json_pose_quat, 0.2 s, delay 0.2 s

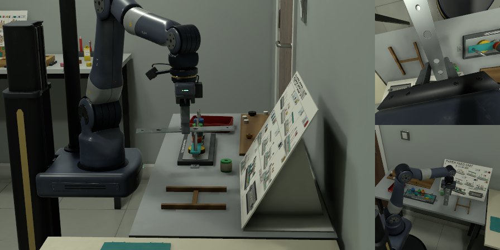R 353 -346 142, 0 0 -100, -11 99 -1, 36. Base. Camera 464 -1880 570, -7 96 -27, 100 6 -2
{"arm": {"position": [0.353, -0.346, 0.142], "rotation": [0.002, -0.054, 0.999, -0.002], "gripper": 0.036}, "base": [0.000, 0.000, 0.000]}

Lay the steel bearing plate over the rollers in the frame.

{"arm": {"position": [0.356, -0.298, 0.142], "rotation": [0.000, 0.193, 0.981, 0.000], "gripper": 0.000}}
